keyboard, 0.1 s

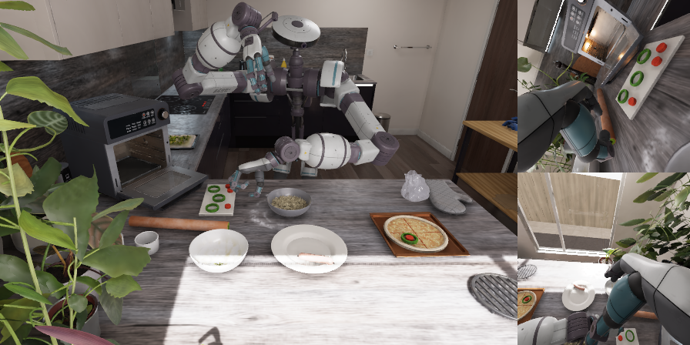R 29 205 1152, 39 92 -6, -29 6 -96, 119, tips 21 -14 152, 30 130 154, 6 130 155. L -63 630 1103, -29 85 -44, 95 21 -22, 21, tips 24 -29 133, 25 -87 135, 9 -54 93. Base. Camera 737, 0 43 90, 100 0 0

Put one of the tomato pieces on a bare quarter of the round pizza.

L> a9 f1 w6 i1 e2 l2 x1
